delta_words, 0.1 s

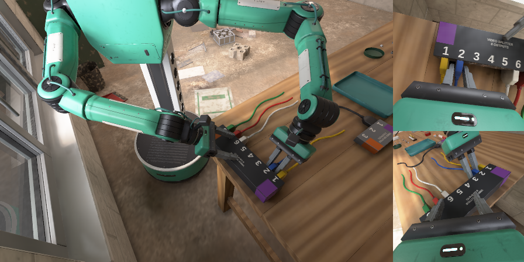R 65 543 359, 86 51 -2, -2 0 -100, 74. L 189 576 294, -41 86 -29, -57 0 82, 22. Camera 603, -7 78 62, 100 9 0

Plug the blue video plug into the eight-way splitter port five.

R left 1 down 20 tipleft 3 L down 2 near 2 tipaway 0
